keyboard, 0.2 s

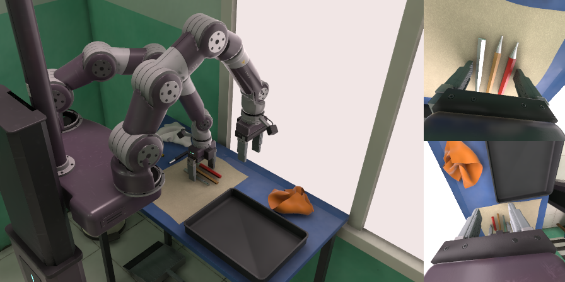R 129 825 1113, -1 100 0, -68 -1 -73, 60. L -21 1024 1265, 1 100 0, 68 -1 73, 90. Base. Camera 1041, 1 58 82, 100 -1 0

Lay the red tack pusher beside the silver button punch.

L> s1 x7
